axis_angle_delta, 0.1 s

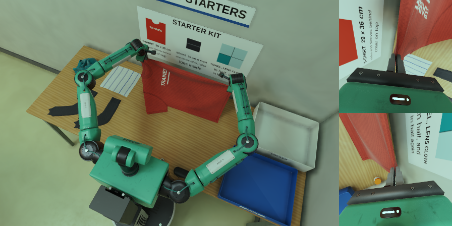R 818 -318 1157, 45 2 -90, 90 1 45, 3. L 812 302 1154, 44 0 -90, -90 0 -44, 4. Base. Camera -118 -246 2303, 45 17 -88, 40 -92 3

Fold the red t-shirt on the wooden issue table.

right position: 1.5 0.2 3.9; rotation: -0.08 -1.00 0.00 4.9; gripper: 0.3
left position: 1.6 0.1 3.9; rotation: 0.06 -1.00 0.00 4.9; gripper: 0.4
base: 0.0 0.0 0.0
